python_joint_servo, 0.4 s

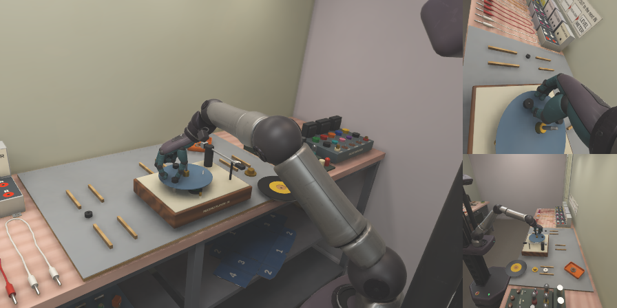R joints -28 47 -51 67 72 71 -80, 675 111 123, 0 0 -100, 61 79 0, 22, tips 15 29 124, 24 66 125, 6 65 125, -10 40 66, -21 39 59. Torso joints 592. Base. Camera -117 644 637, 65 -64 -41, -66 -74 11
arm.servo_j([-0.484, 0.819, -0.882, 1.163, 1.252, 1.244, -1.389])
arm.gripper.move(0.022)
arm.move_thumb(0.015, 0.029, 0.124)
arm.move_index(0.024, 0.066, 0.125)
arm.move_middle(0.006, 0.065, 0.125)
arm.move_ring(-0.010, 0.040, 0.066)
arm.move_little(-0.021, 0.039, 0.059)
torso.move(0.592)
base.move(0.000, 0.000, 0.000)

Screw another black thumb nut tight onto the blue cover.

arm.servo_j([-0.560, 0.741, -0.886, 1.290, 1.222, 1.194, -1.420])
arm.gripper.move(0.027)
arm.move_thumb(0.017, 0.025, 0.125)
arm.move_index(0.024, 0.068, 0.125)
arm.move_middle(0.006, 0.067, 0.125)
base.move(0.000, 0.000, 0.001)
